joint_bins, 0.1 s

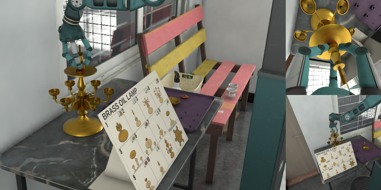R joints -30 48 42 -9 -67 -158, 554 271 272, -26 -4 -96, -95 -16 27, 29, tips 0 -22 152, 20 12 152, -20 11 153. Torso joints 833. Base. Camera -355 1245 718, 49 -77 -40, -84 -55 3

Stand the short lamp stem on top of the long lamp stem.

128 128 129 125 126 137 43 128 125 128 126 127 128 131 126 128 128 128 128 128
